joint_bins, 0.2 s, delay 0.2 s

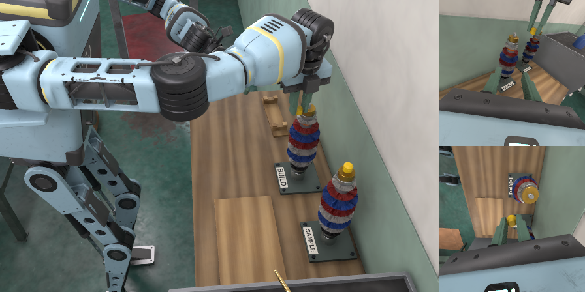R joints 103 16 -91 56 93 -91 111, 596 -140 308, 0 1 -100, 95 31 0, 19. L joints 56 37 -70 117 7 -39 -127, 493 18 260, 71 -63 -31, -66 -75 1, 43. Torso joints 508. Base. Camera 412 -938 971, -1 71 -70, 100 -1 -2

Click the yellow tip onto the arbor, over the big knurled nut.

128 106 129 86 127 127 109 0 128 128 128 128 128 128 128 99 128 128 128 128
